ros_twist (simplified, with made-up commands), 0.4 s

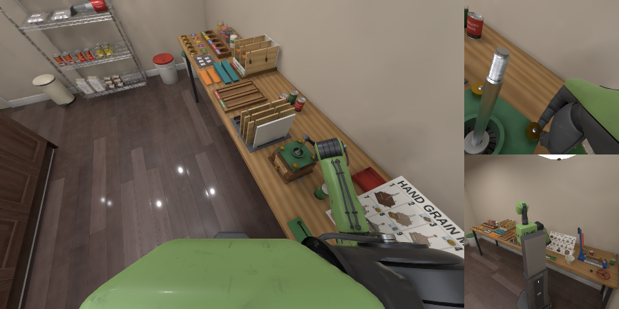R 480 -387 127, 7 4 -100, 53 -85 0, 0, tips 7 43 120, 16 58 125, 7 45 62, -10 43 55. Base. Head 0 58. Camera 117 -4 736, 53 0 -85, 0 -100 0

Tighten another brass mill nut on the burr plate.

twist: {linear: {x: -0.001, y: -0.015, z: -0.003}, angular: {x: 0.17, y: -0.33, z: -0.33}}
gripper: {position: 0.000}
thumb: {thumb_x: 0.001, thumb_y: -0.001, thumb_z: 0.004}
index: {index_x: 0.001, index_y: -0.004, index_z: 0.001}
middle: {middle_x: 0.000, middle_y: 0.000, middle_z: 0.000}
ring: {ring_x: 0.000, ring_y: 0.000, ring_z: 0.000}
cmd_vel: {linear: {x: 0.000, y: 0.000}, angular: {z: 0.000}}
head: {pan: 0.00, tilt: 0.00}
